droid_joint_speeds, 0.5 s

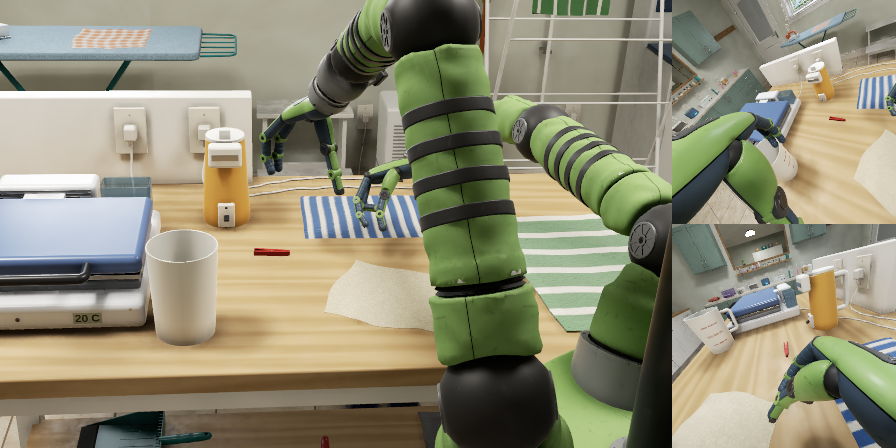R joints 32 70 -6 34 44 79 -54, 727 -449 80, -27 65 -71, 93 37 -2, 9, tips 17 23 147, 16 60 144, 6 34 81. L joints -52 41 -17 90 -43 40 65, 627 -116 315, 0 0 -100, -100 0 0, 118, tips 15 27 141, 23 -110 144, 6 -110 144. Torso joints 587. Camera -303 963 923, 56 -70 -44, -77 -64 3

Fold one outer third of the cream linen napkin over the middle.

[0.06, -0.13, 0.11, 0.65, 0.17, -0.53, -0.33, 0.94, 0.000, 0.000, 0.000, 0.000, 0.000, 0.000, 0.000, 0.000, 0.000, 0.00, 0.00, 0.00, 0.00, 0.00, 0.00, 0.00, 0.00, 0.000, 0.000, 0.000, 0.000, 0.000, 0.000, 0.000, 0.000, 0.000, 0.000]
